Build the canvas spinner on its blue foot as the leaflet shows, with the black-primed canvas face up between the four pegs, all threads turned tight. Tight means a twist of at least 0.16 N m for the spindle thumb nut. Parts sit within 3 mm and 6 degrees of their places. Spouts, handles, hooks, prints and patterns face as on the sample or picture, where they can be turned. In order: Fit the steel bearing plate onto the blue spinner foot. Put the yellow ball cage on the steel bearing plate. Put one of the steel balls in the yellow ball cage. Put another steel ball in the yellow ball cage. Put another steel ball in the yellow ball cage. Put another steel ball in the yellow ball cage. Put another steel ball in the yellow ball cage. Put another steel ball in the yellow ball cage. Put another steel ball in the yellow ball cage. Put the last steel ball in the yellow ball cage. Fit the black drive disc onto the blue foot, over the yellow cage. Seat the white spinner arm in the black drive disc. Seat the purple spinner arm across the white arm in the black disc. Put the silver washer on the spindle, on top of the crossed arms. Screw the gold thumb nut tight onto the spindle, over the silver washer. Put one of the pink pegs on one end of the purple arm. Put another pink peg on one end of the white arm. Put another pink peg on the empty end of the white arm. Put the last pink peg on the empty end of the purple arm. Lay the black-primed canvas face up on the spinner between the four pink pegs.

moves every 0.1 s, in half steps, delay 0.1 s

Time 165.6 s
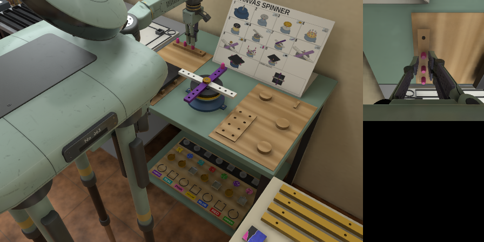C545 R511692574500600500439500421022e449643509

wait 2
R500512500
R500524500
R500528500
R500524500
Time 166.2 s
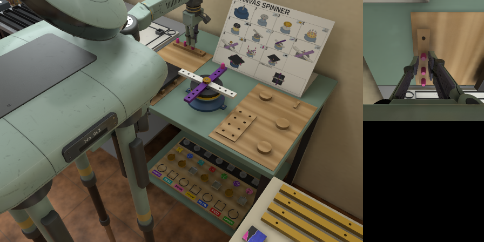C545 R511694574500600500439500421022e449644509

R500518500
R500512500
R500506500
hold
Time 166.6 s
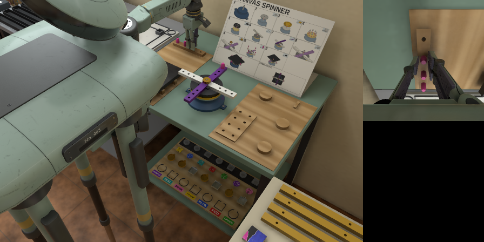C545 R511698574500600500438500421022e448646510

R500500500500500500486
hold
hold
hold
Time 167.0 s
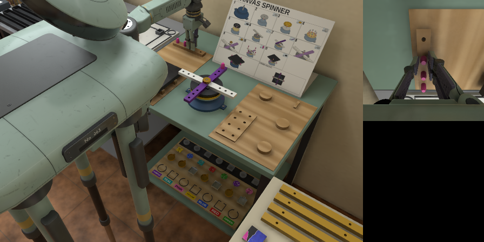C545 R511698574500600500439500421019e448647510

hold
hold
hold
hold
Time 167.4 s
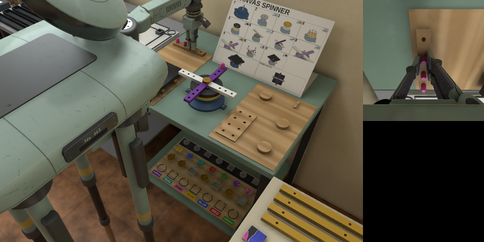C545 R511698574500600500439500421014e448647510

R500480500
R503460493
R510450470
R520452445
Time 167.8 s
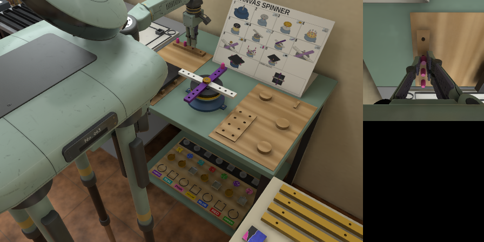C545 R511693573500600500439500421014e448644509

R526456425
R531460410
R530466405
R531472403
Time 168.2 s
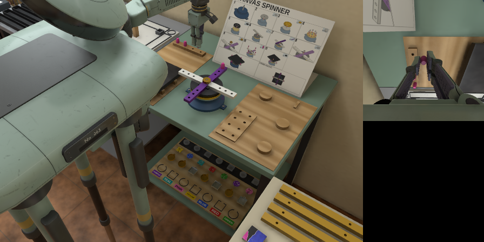C545 R517684556500600501438501421015e443638507

R533474402
R533476402
R534478401
R534480401
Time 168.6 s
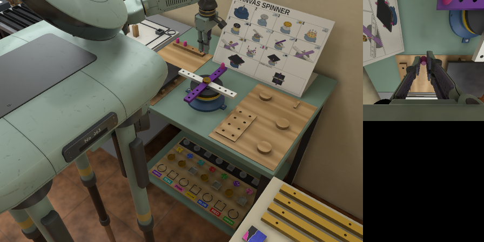C545 R523678534500600501439501421014e440633504

R534480401
R534482401
R534484401
R534486401e529498505
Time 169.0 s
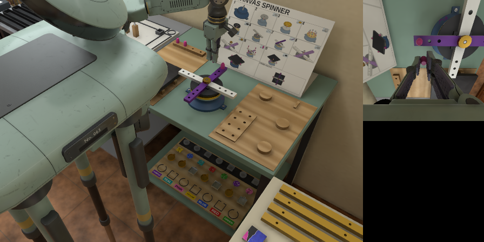C545 R531674512500600501439501421014e441628503

R533488402e536504508
R533490402
R535492398e548498505
R534496401e554512511
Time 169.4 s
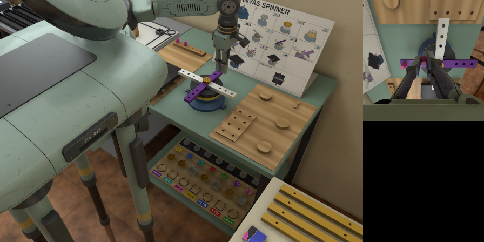C545 R537671491500600501439501421014e448626503

R530504415e549506507
R521512435
R512518462
R505522485
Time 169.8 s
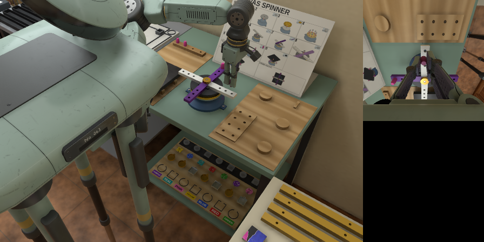C545 R543673474500600501438500421014e459626504

R502516499
hold
R500500500
hold
hold
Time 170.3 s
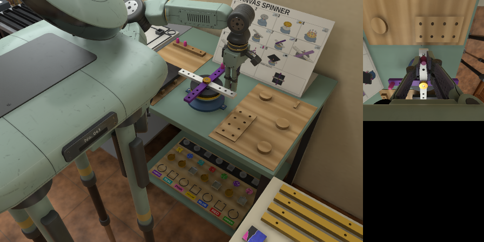C545 R543676473500600500439500421014e460627504

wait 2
R502512499
R502522499
R502522499
R500516500
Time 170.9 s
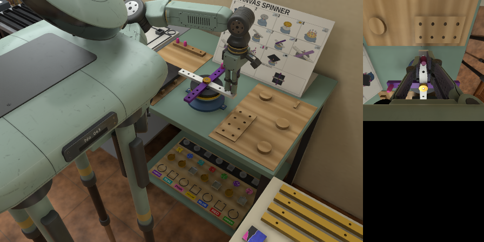C545 R544678473500600500439500421014e460628505

R500516500
R500518500
R500522500
R498522501
